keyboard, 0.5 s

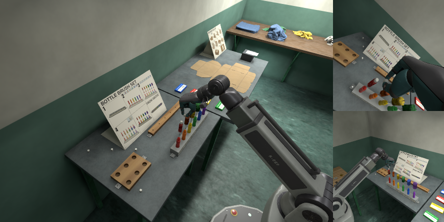R 126 601 662, 0 100 0, -83 0 55, 0, tips 15 37 122, 16 60 122, 7 33 70, -8 29 64, -17 31 57. Base. Camera 874, 4 66 75, 100 -6 0

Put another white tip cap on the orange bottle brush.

> d28 f16 w43
